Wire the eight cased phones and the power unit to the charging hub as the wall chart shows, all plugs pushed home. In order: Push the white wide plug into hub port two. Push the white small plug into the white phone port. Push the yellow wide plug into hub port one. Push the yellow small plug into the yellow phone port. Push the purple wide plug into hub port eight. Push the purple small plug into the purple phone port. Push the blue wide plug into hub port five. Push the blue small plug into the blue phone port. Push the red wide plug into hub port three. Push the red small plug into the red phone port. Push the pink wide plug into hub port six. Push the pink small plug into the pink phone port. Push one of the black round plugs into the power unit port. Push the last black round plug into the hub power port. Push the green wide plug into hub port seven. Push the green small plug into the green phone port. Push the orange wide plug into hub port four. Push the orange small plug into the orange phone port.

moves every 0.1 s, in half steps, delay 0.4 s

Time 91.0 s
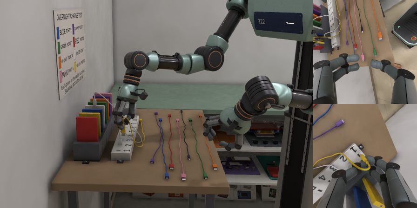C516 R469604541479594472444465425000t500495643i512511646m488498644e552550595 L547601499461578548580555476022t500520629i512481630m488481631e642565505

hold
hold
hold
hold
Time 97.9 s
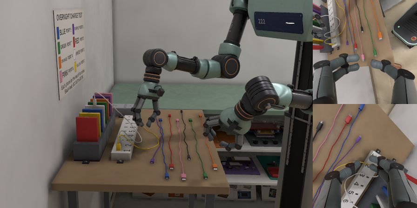C516 R491602549485596477419475447020t500481645i512518647m488518647e569559597 L547601499461578548580555476022t500520629i512481630m488481631e641565505

R537502570507536488500
R535502569506534490500
R532502562504530491500
R525502546503522493500
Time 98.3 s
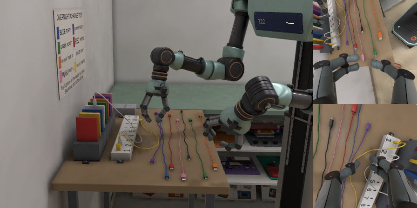C516 R499603564488598484406483469020t500480645i512518647m488518647e576563606 L547601499461578548580555476022t500520629i512481630m488481631e641565505

R518502531502514494500
R508500514501508496500
hold
R502498501502500501500
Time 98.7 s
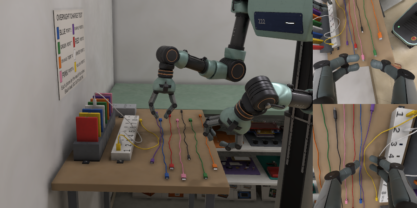C516 R506604578492599490401491492020t500480645i512518647m488518647e580565617 L547601500461578548580555476022t500520629i512481630m488481631e641565505

hold
hold
B500499499
B499494491
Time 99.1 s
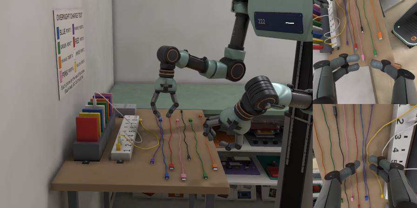C516 R508604581493599491400493497020t500480645i512518647m488518647e581565620 L547601499461578548580555476022t500520629i512481630m488481631e641565505

B497484476
B494472459
B492463445
B491457437
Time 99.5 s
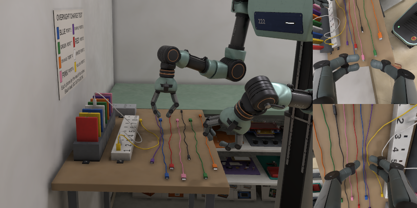C516 R508604581493599492400493498020t500480645i512518647m488518647e581565620 L547601500461578549580555476022t500520629i512481630m488481631e641565505

B490454433
B490456435
B491462443
B493469452
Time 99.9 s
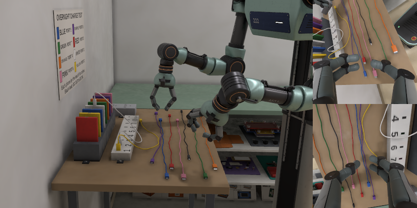C516 R507604610492599493401493511020t500480645i512518647m488518647e584565636 L534601524468578554576555465022t500520629i512481630m488481631e631565515

B496480469
B498492486
hold
hold
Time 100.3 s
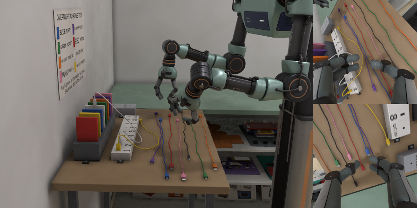C516 R512605653491599494405493529020t500480645i512518647m488518647e593565664 L523601564478579558568555451022t500520629i512481630m488481631e616565536

hold
hold
hold
hold
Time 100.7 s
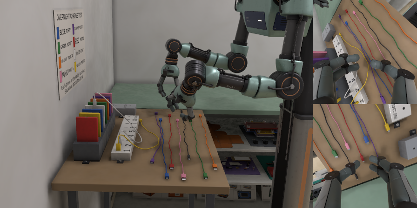C516 R514604660490599495406493533020t500480645i512518647m488518647e596565671 L521601571481578559566555449022t500520629i512481630m488481631e612565542

hold
hold
hold
hold
